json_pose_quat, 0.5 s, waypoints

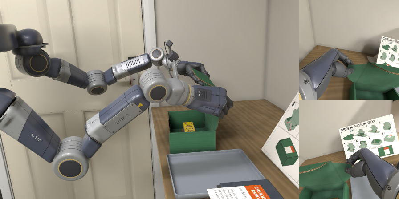R 699 -76 993, 42 69 -60, 89 -43 13, 2, tips 15 38 125, 24 54 126, 6 55 126, -10 40 66, -22 39 60. L 727 234 995, 28 -75 -60, -96 -25 -13, 1, tips 15 -37 125, 24 -54 126, 7 -54 127, -10 -40 66, -21 -39 59. Base. Camera 472 -860 1247, 3 96 -27, 100 -5 -6
{"right": {"position": [0.699, -0.076, 0.993], "rotation": [0.187, -0.740, -0.501, -0.407], "gripper": 0.002, "thumb": [0.015, 0.038, 0.125], "index": [0.024, 0.054, 0.126], "middle": [0.006, 0.055, 0.126], "ring": [-0.010, 0.040, 0.066], "little": [-0.022, 0.039, 0.060]}, "left": {"position": [0.727, 0.234, 0.995], "rotation": [0.226, 0.690, -0.567, 0.389], "gripper": 0.001, "thumb": [0.015, -0.037, 0.125], "index": [0.024, -0.054, 0.126], "middle": [0.007, -0.054, 0.127], "ring": [-0.010, -0.040, 0.066], "little": [-0.021, -0.039, 0.059]}, "base": [0.000, 0.000, 0.000]}

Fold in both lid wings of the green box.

{"right": {"position": [0.699, -0.077, 0.993], "gripper": 0.000, "thumb": [0.019, 0.069, 0.108], "index": [0.020, 0.037, 0.119], "middle": [0.005, 0.041, 0.117], "ring": [-0.010, 0.040, 0.063], "little": [-0.020, 0.039, 0.056]}, "left": {"gripper": 0.000, "thumb": [0.020, -0.070, 0.109], "index": [0.020, -0.039, 0.119], "middle": [0.005, -0.040, 0.118], "ring": [-0.010, -0.040, 0.062], "little": [-0.020, -0.039, 0.056]}}
